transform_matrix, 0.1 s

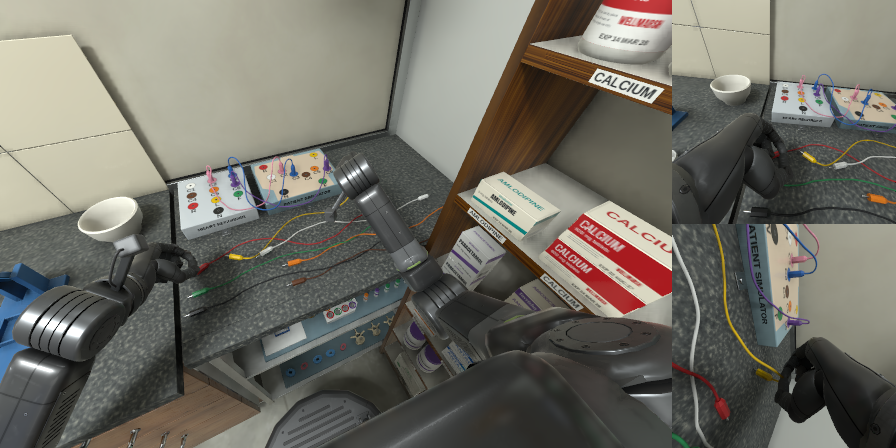R 569 -308 72, 22 -68 -69, 95 31 0, 0, tips 18 39 106, 19 50 108, 7 45 62, -10 43 56, -22 41 51. L 441 125 91, 26 -61 -75, -92 -39 -1, 0, tips 17 -39 106, 19 -51 107, 7 -44 68, -10 -41 61, -21 -40 55. Base. Camera 71 -29 531, 61 -25 -75, -37 -93 0
right matrix: -0.214 0.951 0.223 0.569 0.660 0.309 -0.684 -0.308 -0.720 0.001 -0.694 0.072; gripper: 0.000; thumb: 0.018 0.039 0.106; index: 0.019 0.050 0.108; middle: 0.007 0.045 0.062; ring: -0.010 0.043 0.056; little: -0.022 0.041 0.051
left matrix: 0.286 -0.923 0.259 0.441 -0.696 -0.385 -0.605 0.125 0.658 -0.007 -0.753 0.091; gripper: 0.000; thumb: 0.017 -0.039 0.106; index: 0.019 -0.051 0.107; middle: 0.007 -0.044 0.068; ring: -0.010 -0.041 0.061; little: -0.021 -0.040 0.055
base: 0.000 0.000 0.000

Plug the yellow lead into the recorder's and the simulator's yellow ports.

right matrix: -0.213 0.951 0.223 0.568 0.660 0.308 -0.685 -0.307 -0.720 0.001 -0.694 0.062; thumb: 0.019 0.045 0.103; index: 0.021 0.044 0.104; middle: 0.007 0.045 0.063; little: -0.021 0.041 0.052
left matrix: 0.286 -0.923 0.259 0.441 -0.696 -0.385 -0.606 0.125 0.659 -0.007 -0.752 0.091; thumb: 0.017 -0.042 0.105; index: 0.019 -0.048 0.106; middle: 0.007 -0.044 0.069; little: -0.020 -0.040 0.056
